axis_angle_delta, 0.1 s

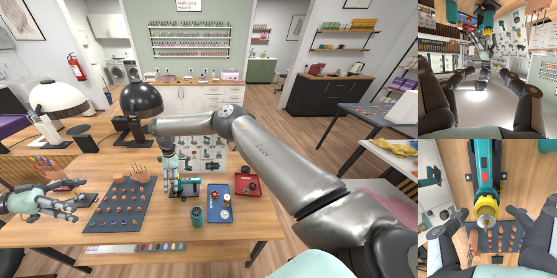R 641 -59 149, -1 -1 -100, -94 34 0, 67, tips 0 -43 145, 23 101 131, 0 42 146, -23 101 131. L 584 267 294, 17 -93 -34, 98 17 0, 44, tips 0 31 145, 23 -101 131, 0 -30 147, -23 -101 131. Base. Head -24 36. Camera 136 -32 729, 74 -32 -59, -40 -92 0

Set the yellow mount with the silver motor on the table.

right position: 0.0 0.0 0.0; gripper: 6.2; thumb: 0.0 0.4 0.0; index: 0.0 0.2 -0.2; middle: 0.0 -0.4 0.0; ring: 0.0 0.2 -0.2
left gripper: 4.4; thumb: 0.0 0.0 0.0; index: 0.0 -0.2 -0.2; middle: 0.0 0.0 0.0; ring: 0.0 -0.2 -0.2
base: 0.0 0.0 0.0
head: 0.2 0.0
